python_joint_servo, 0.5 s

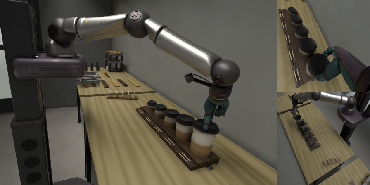R joints 40 82 -35 36 -107 -79 71, 559 -424 162, -5 0 -100, 78 63 -4, 77, tips 14 1 125, 24 92 126, 6 93 125, -10 42 58, -22 41 53. Torso joints 876. Base. Camera 68 -852 448, 39 87 -30, 92 -39 7
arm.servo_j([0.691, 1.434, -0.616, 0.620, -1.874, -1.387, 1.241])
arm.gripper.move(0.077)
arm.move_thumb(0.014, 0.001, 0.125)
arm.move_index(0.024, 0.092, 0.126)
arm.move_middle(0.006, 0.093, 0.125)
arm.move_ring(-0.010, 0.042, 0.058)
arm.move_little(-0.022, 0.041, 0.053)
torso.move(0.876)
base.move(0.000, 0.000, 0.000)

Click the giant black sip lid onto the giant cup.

arm.servo_j([0.689, 1.411, -0.596, 0.701, -1.846, -1.355, 1.157])
arm.gripper.move(0.079)
arm.move_thumb(0.014, -0.002, 0.124)
arm.move_index(0.024, 0.095, 0.126)
arm.move_middle(0.006, 0.095, 0.125)
arm.move_little(-0.022, 0.041, 0.052)
